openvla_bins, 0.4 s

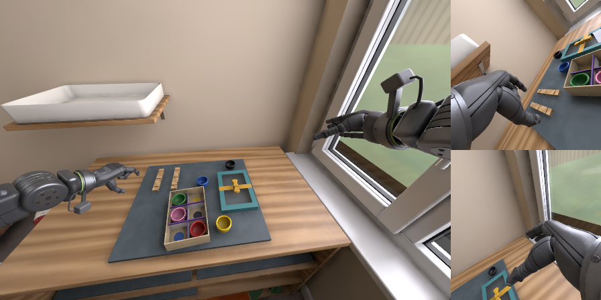R 238 -50 359, -57 15 81, 70 -41 58, 81, tips 13 -10 103, 18 89 104, 3 90 105, -11 90 102, -24 88 86. L -324 108 512, 12 52 84, -47 78 -42, 36, tips 13 -6 105, 13 -72 106, 5 -37 62, -8 -34 55, -19 -34 49. Base. Camera 553, 0 -81 -58

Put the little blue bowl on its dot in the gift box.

128 128 128 128 128 128 255 128 128 128 128 128 128 128 128 128 128 128 128 128 128 128 116 124 124 132 131 122 115 128 128 128 128 128 128 128 128 128 128 128 128 128 128 128 128 128 128
